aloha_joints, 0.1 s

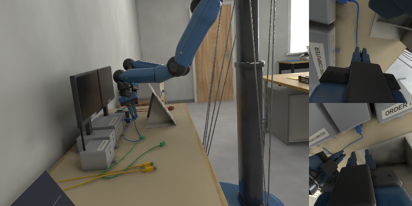R joints -8 15 90 15 -106 25, 509 -103 140, -6 25 -97, -23 -95 -24, 29. L joints -22 26 65 6 -103 -62, 498 15 88, -24 -1 -97, -97 -8 24, 10. Torso joints 746. Base. Camera 314 1307 411, 5 -98 -20, -100 -4 -9
[-0.392, 0.450, 1.130, 0.107, -1.793, -1.085, 0.10, -0.136, 0.260, 1.576, 0.270, -1.851, 0.430, 0.30, 0.746, 0.000, 0.000, 0.000]

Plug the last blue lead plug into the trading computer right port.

[-0.383, 0.444, 1.139, 0.110, -1.794, -1.095, 0.00, -0.147, 0.262, 1.575, 0.265, -1.850, 0.440, 0.30, 0.746, 0.000, 0.026, 0.000]
